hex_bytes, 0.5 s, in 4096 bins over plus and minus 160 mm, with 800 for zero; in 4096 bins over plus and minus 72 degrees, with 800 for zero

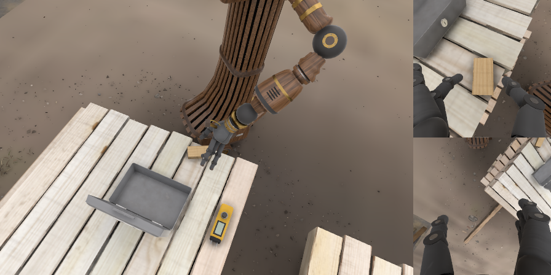R -416 380 952, 0 100 0, 39 0 -92, 126, tips 0 -75 145, 23 74 147, 0 74 147, -23 74 147. L 75 984 598, -60 79 -12, -6 11 99, 74, tips 0 47 145, 23 -103 129, 0 -44 147, -23 -103 129. Camera 1853, 7 84 54, 100 -9 0

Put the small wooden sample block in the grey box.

8008018008008008000008008008008008008008008008008008008007928108C88117FC7EA9D48007557EE80082E82C8009027D9800829822
